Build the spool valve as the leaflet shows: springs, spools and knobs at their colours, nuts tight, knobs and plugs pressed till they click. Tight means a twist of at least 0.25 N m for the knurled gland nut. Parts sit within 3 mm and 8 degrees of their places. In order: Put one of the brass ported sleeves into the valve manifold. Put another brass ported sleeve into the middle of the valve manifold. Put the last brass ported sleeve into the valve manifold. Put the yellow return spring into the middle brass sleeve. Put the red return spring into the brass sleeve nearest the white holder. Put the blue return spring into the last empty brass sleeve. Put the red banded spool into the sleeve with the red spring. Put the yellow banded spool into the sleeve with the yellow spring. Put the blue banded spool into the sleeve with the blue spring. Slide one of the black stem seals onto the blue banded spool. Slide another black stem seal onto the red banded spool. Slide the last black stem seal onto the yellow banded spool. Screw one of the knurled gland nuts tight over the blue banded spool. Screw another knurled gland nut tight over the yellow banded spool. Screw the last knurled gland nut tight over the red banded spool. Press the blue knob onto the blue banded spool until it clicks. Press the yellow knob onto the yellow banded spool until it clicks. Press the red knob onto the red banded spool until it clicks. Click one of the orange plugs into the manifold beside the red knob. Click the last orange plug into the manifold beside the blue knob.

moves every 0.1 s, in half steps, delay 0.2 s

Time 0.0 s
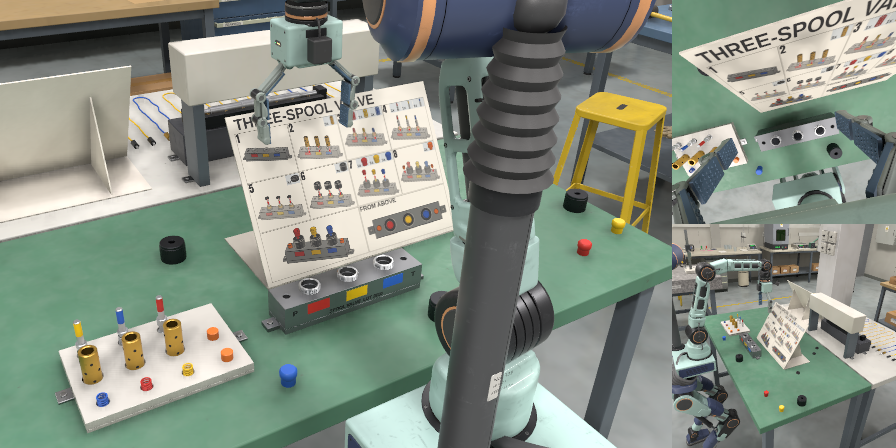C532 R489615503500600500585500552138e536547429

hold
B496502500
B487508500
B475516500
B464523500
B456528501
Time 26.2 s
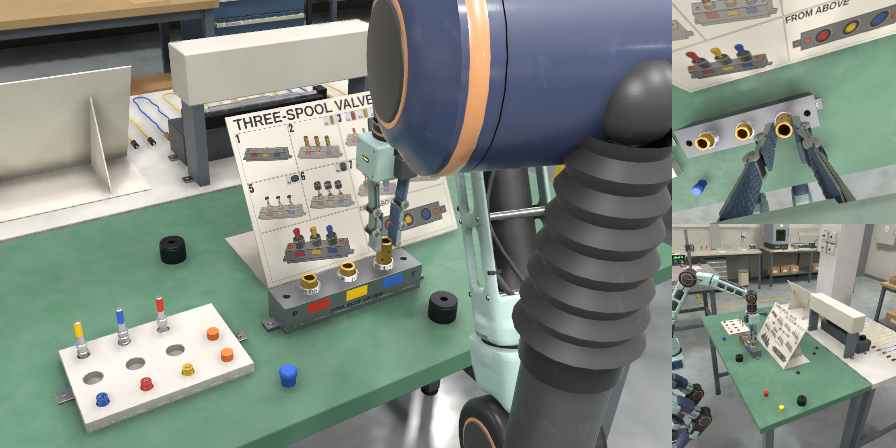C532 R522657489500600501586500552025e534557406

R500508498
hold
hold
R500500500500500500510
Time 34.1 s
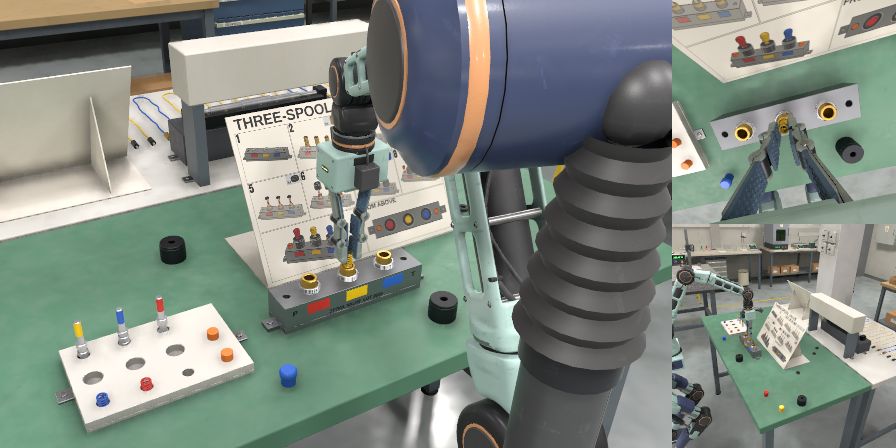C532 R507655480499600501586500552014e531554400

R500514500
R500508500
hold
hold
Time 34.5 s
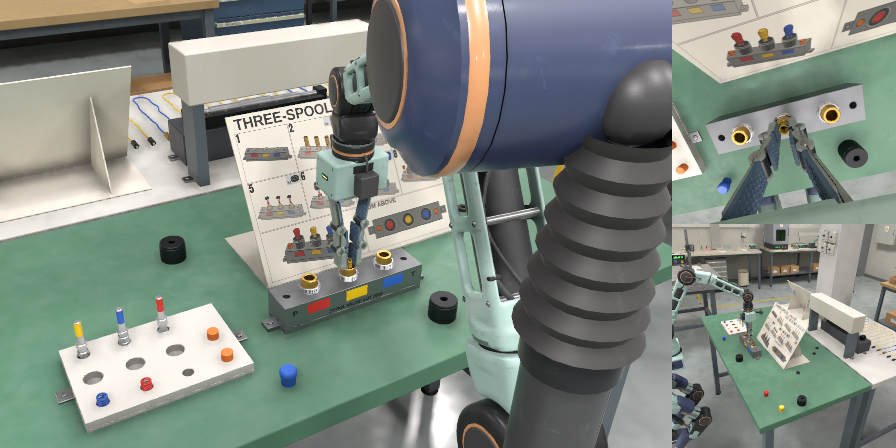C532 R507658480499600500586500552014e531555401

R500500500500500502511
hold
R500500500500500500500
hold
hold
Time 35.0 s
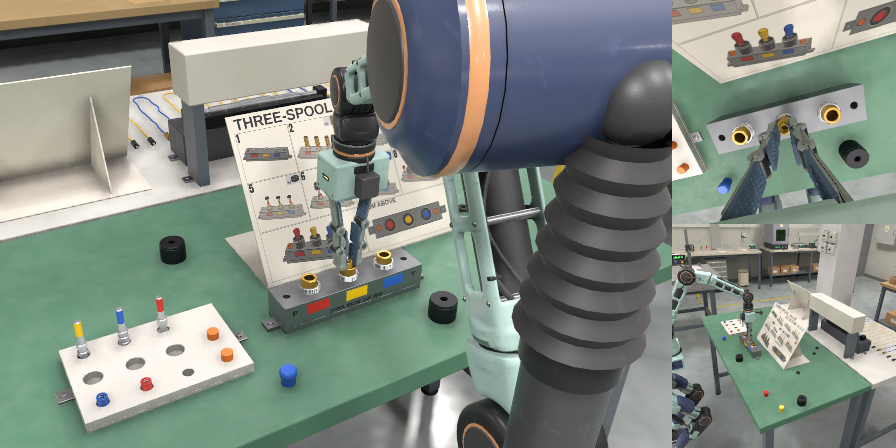C532 R507658480498600500586501552025e531555401

hold
R498484498
R493470492
R474468478
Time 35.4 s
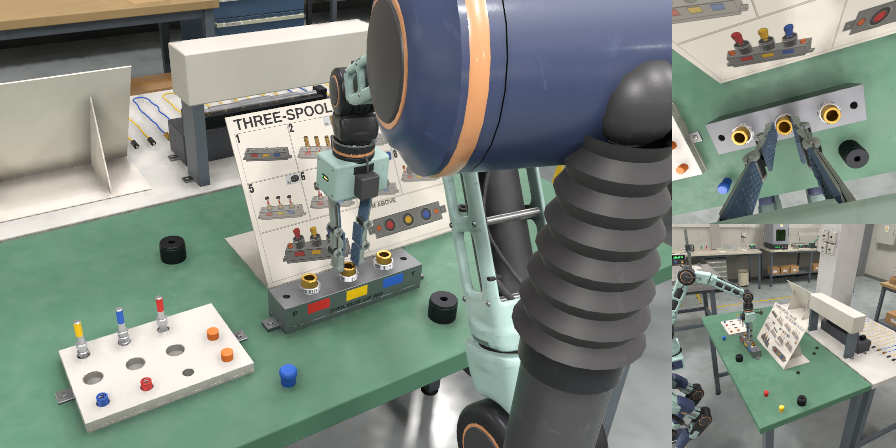C532 R507658480499600500586501552025e531555401

R453478463
R434494446
R422506436500500500505
R417512432
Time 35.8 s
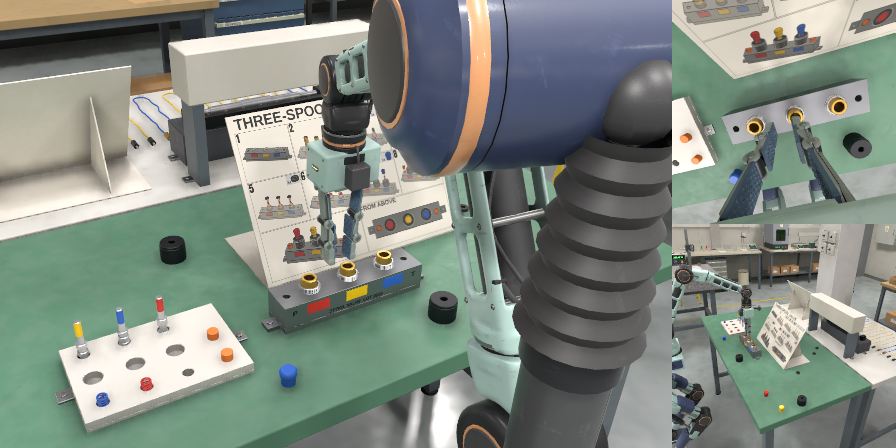C532 R500652474499600501586501552025e530552395

R417514432
R417514432498500500500
R417512432
R417514432
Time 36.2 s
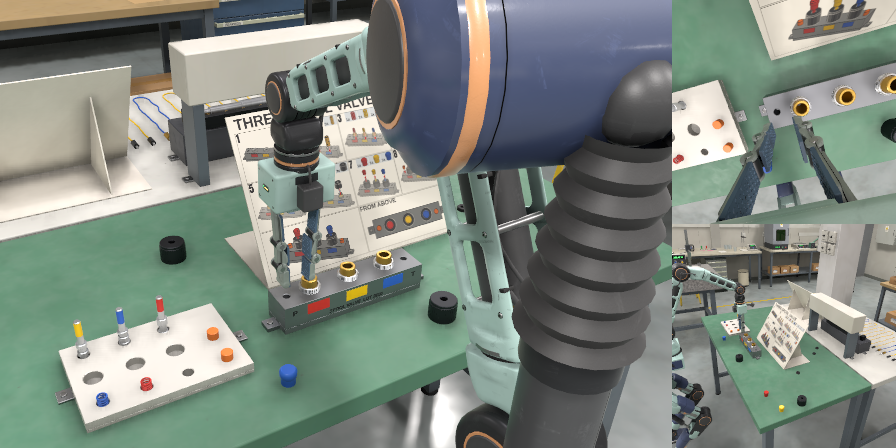C532 R484654461499600501586500552030e528551391

R417514430
R417514432
R419512433
R419512433
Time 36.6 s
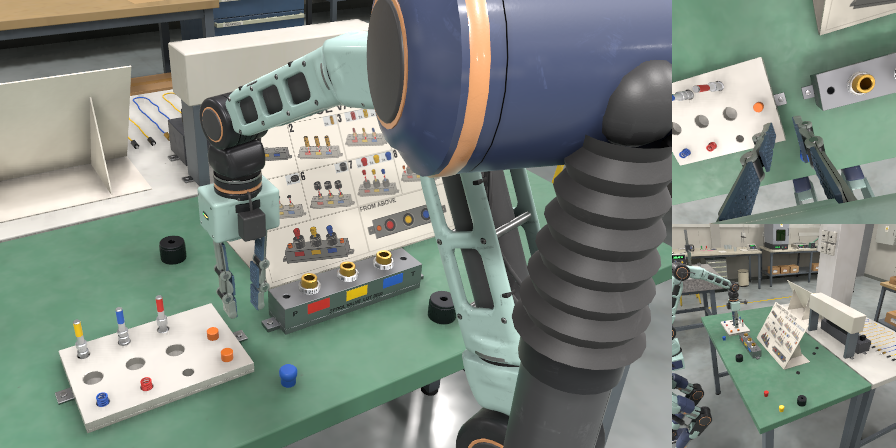C532 R466657446500600501586500552030e522552387

R419514433
R422518437498500500500
R432520446
R453524461
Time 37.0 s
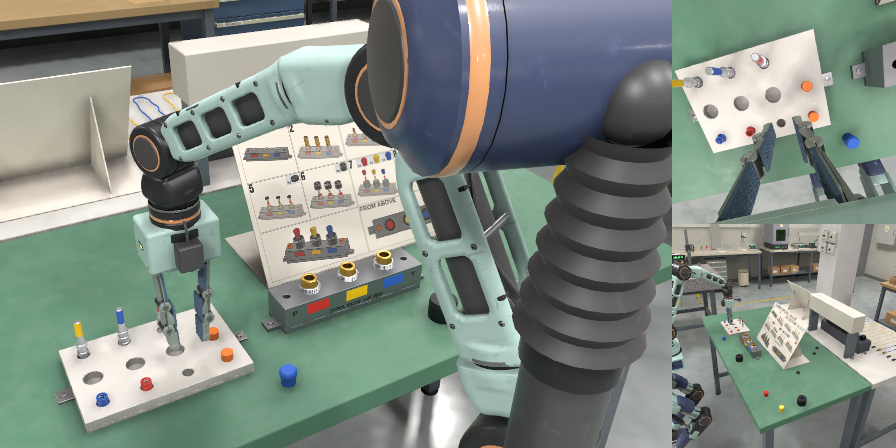C532 R448660431500600501586500552030e515554386

R474524478
R489514493
R498504500
hold
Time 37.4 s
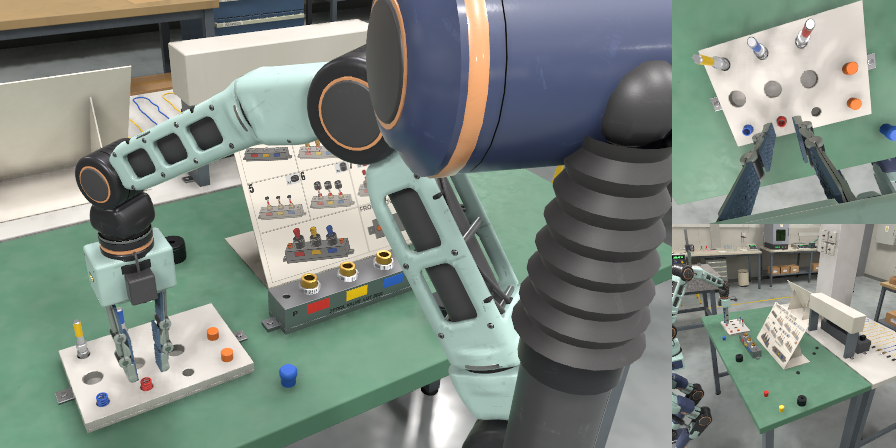C532 R437665422501600500586499552030e508557385

hold
R500510500
R500520500
R500524500
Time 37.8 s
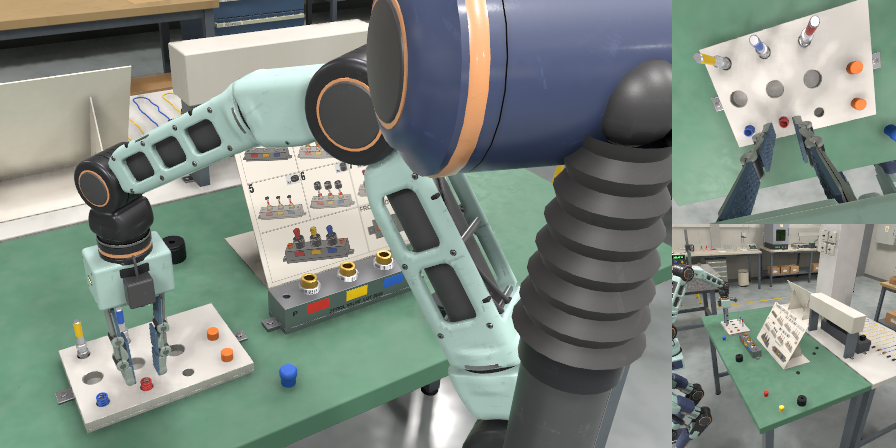C532 R437666422500600500586500552030e507557386

R500518500
R502510500
R500506500
hold
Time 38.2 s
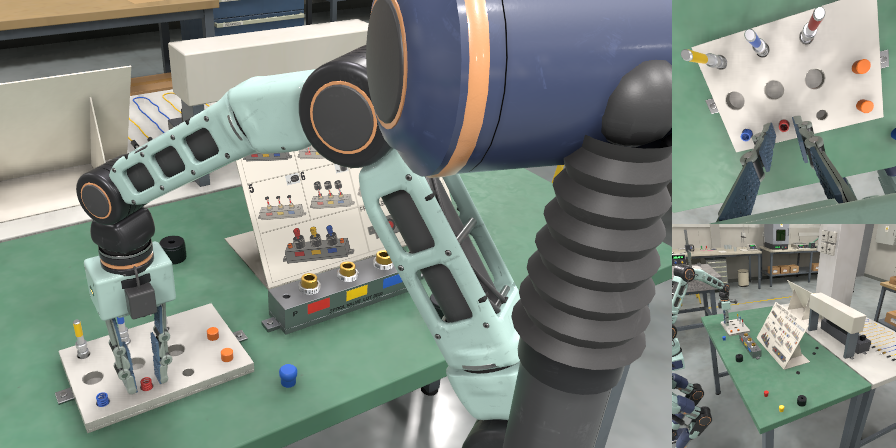C532 R437670422500600500586500552030e506558386

hold
R500500500500500500470
hold
hold
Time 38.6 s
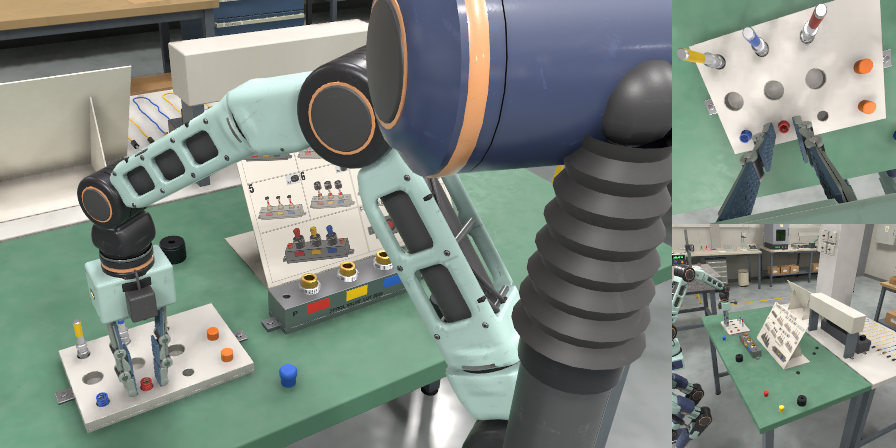C532 R437671422500600500586500552030e506559387

hold
hold
hold
hold
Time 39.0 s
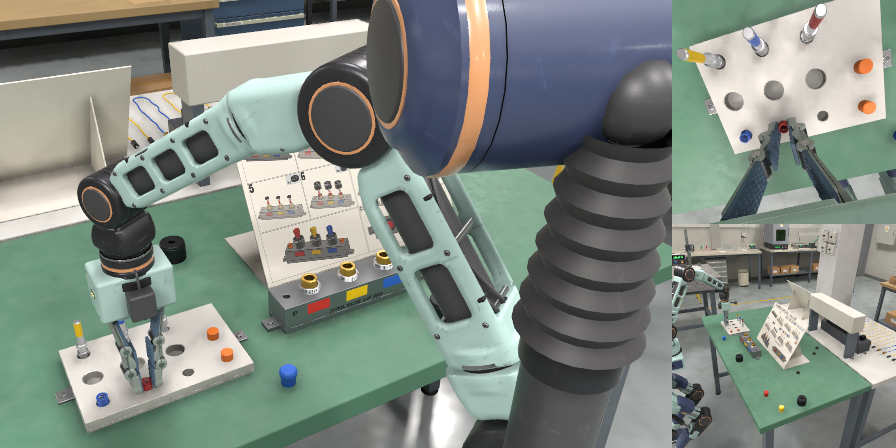C532 R437671422500600500586500552014e506559387

hold
R500482500
R502460502
R509442506
R521436517
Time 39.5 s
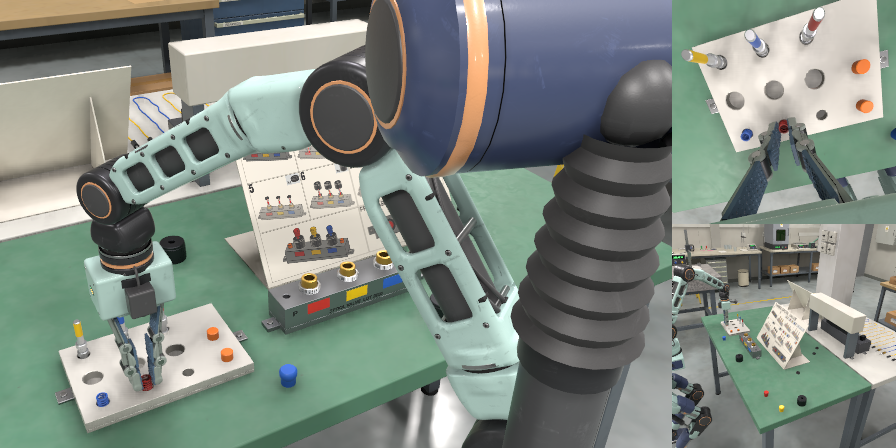C532 R437668422500600500586500552014e506558386

R541446536
R560464552
R574480564
R580484571
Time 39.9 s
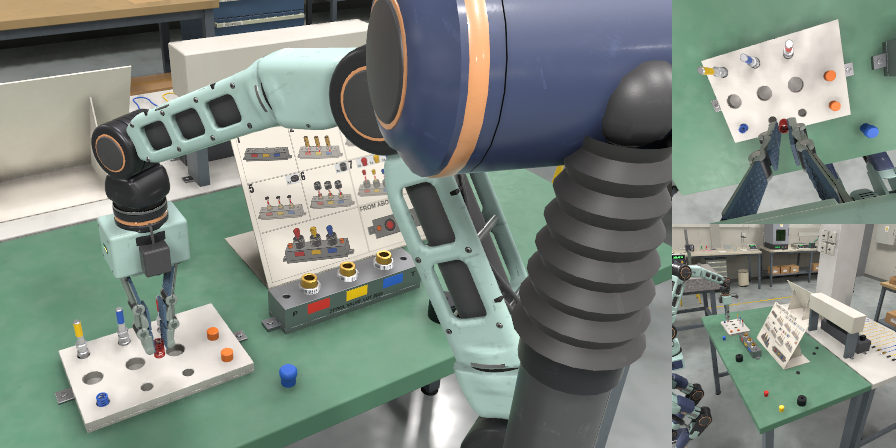C532 R443656428500600500586500552014e513554385

R582486572
R580486571
R580488571
R582486572
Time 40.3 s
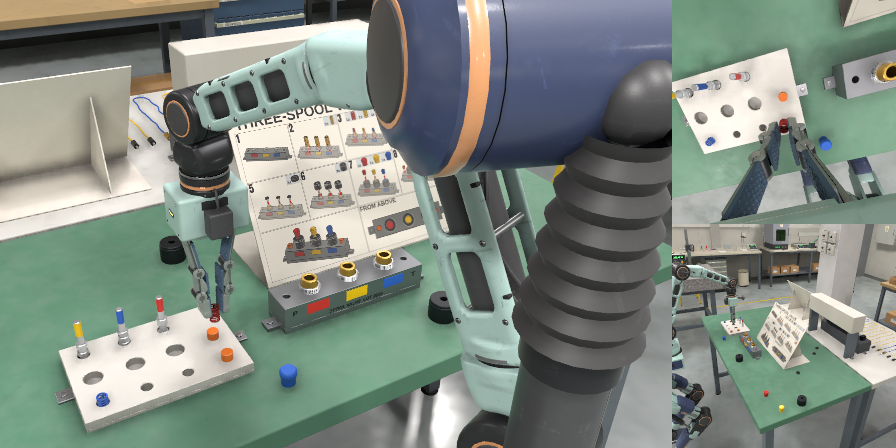C532 R463652445499600499586501552014e522552387

R580486571
R578486571
R577492568
R567498558
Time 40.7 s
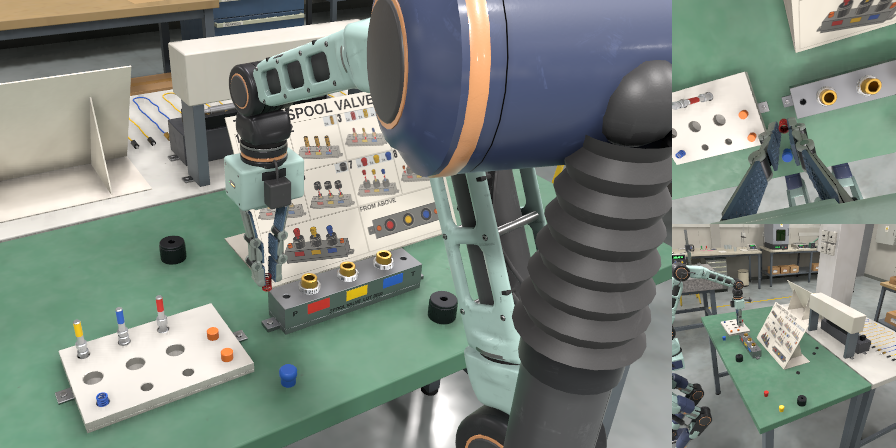C532 R478649459500600499586501552014e526551390

R548508541
R527516525
R510512510502500498500
hold
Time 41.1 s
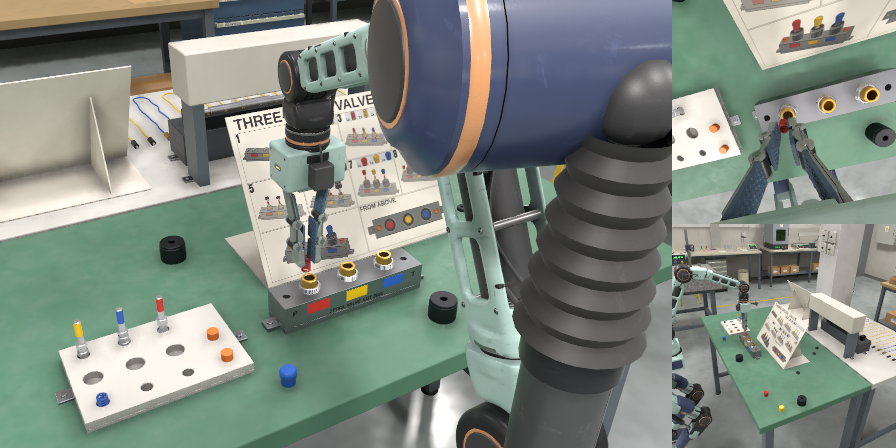C532 R491650470500600499586501551014e529553395

hold
hold
R500508502500500502500
R500516502
